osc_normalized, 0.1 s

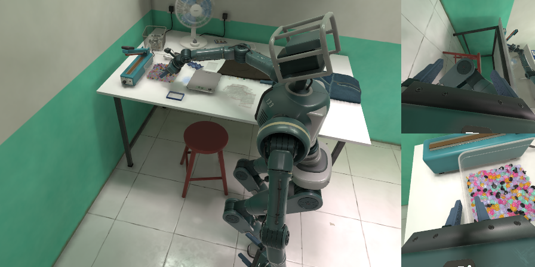R 747 -359 810, 71 -3 -71, 3 -100 8, 30. L 79 343 459, 80 -57 -18, -8 -41 91, 110. Base. Camera 152 969 1694, 18 -71 -68, -96 -29 4

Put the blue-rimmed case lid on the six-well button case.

[-0.025, 0.004, 0.087, 0.000, 0.000, 0.000, 0.46, 0.000, 0.000, 0.000, 0.000, 0.000, 0.000, -1.00, 0.000, 0.000, 0.000]
